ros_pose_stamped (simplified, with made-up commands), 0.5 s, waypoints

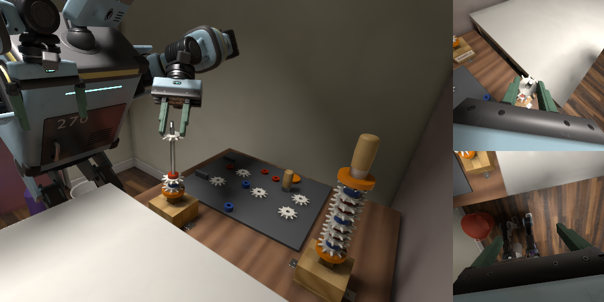R 291 -164 1007, 0 0 -100, 0 -100 0, 110. L 524 -30 1005, 39 -59 -71, -83 -55 0, 34. Base. Camera 903 -399 1208, -48 76 -43, 83 56 7
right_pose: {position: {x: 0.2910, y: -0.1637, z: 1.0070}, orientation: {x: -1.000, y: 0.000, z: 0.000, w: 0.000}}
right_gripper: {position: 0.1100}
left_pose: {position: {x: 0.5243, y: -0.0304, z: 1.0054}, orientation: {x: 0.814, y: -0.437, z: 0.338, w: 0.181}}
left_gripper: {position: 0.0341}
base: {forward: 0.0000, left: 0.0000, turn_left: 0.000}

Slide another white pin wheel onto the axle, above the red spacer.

right_pose: {position: {x: 0.2911, y: -0.1636, z: 1.0069}, orientation: {x: -1.000, y: 0.000, z: 0.000, w: 0.000}}
left_pose: {position: {x: 0.5252, y: -0.0304, z: 0.9220}, orientation: {x: 0.813, y: -0.437, z: 0.338, w: 0.181}}
left_gripper: {position: 0.0000}
